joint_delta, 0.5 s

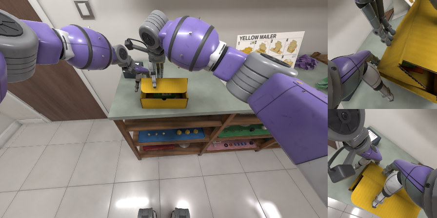R joints 108 9 -74 73 56 -90 61, 593 40 1011, -20 0 -98, 98 -2 -20, 88, tips 14 -5 125, 21 98 126, 4 99 125, -12 96 122. L joints 128 21 -137 61 -39 28 153, 668 113 924, -3 2 -100, -76 65 3, 96, tips 15 10 124, 20 -103 125, 4 -104 125, -13 -105 122. Torso joints 438. Base. Head 0 50. Camera 160 0 1317, 64 0 -77, 0 -100 0

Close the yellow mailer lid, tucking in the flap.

R472542464621385536589481t501506501i500497500m500499500r500499500 L499500501500500502497500t500500501i502497499m500500500r500500500 B500500500
